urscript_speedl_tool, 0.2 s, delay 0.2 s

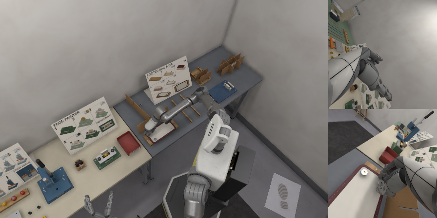R -34 1691 867, 0 100 2, -78 1 -62, 24, tips 15 30 134, 26 71 135, 7 71 135, -11 45 66. L -271 1247 280, -19 -17 97, 98 -2 19, 104, tips 9 10 133, 25 -112 135, 7 -113 135, -11 -113 131. Base. Camera 1735, 4 84 54, 100 -4 0

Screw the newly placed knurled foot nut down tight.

speedl(in_tool([0.002, 0.001, -0.005, 0.00, 0.00, -2.08]), a=5) # right
rq_move(195) # right
set_thumb([0.000, 0.000, 0.000]) # right
set_index([0.000, 0.000, 0.000]) # right
set_middle([0.000, 0.000, 0.000]) # right
set_ring([0.000, 0.000, 0.000]) # right
speedl(in_tool([0.000, 0.000, 0.000, 0.00, 0.00, 0.00]), a=5) # left
rq_move(0) # left
set_thumb([0.000, 0.000, 0.000]) # left
set_index([0.000, 0.000, 0.000]) # left
set_middle([0.000, 0.000, 0.000]) # left
set_ring([0.000, 0.000, 0.000]) # left
set_base([0.000, 0.000, 0.00])
